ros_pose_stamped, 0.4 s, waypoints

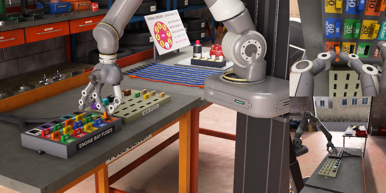R 391 -333 59, 3 -6 -100, 38 -92 6, 4, tips 0 -15 175, 30 94 176, 0 12 178, -30 98 176. Base. Camera 1146 989 563, -55 -79 -29, -82 58 -2
pose: {position: {x: 0.3909, y: -0.3326, z: 0.0593}, orientation: {x: 0.981, y: 0.192, z: 0.007, w: 0.031}}
gripper: {position: 0.0036}
thumb: {thumb_x: 0.0000, thumb_y: -0.0148, thumb_z: 0.1754}
index: {index_x: 0.0303, index_y: 0.0942, index_z: 0.1764}
middle: {middle_x: 0.0000, middle_y: 0.0121, middle_z: 0.1779}
ring: {ring_x: -0.0303, ring_y: 0.0977, ring_z: 0.1755}
base: {forward: 0.0000, left: 0.0000, turn_left: 0.000}

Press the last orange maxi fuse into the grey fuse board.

pose: {position: {x: 0.3902, y: -0.3313, z: 0.0541}, orientation: {x: 0.981, y: 0.192, z: 0.008, w: 0.031}}
gripper: {position: 0.0000}
thumb: {thumb_x: 0.0000, thumb_y: 0.0147, thumb_z: 0.1584}
index: {index_x: 0.0303, index_y: 0.0988, index_z: 0.1743}
middle: {middle_x: 0.0000, middle_y: -0.0319, middle_z: 0.1478}
ring: {ring_x: -0.0303, ring_y: 0.0987, ring_z: 0.1740}
